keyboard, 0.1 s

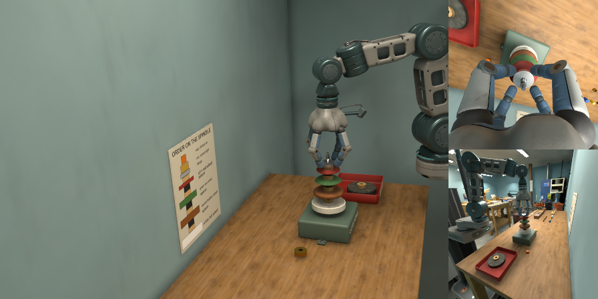R 264 496 1322, 0 100 0, -75 0 -66, 46, tips 0 -32 157, 33 0 157, 0 33 157, -32 0 157. Base. Camera 724, -3 32 95, 100 8 0

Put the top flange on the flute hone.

> r15 z7 index -1 0 0
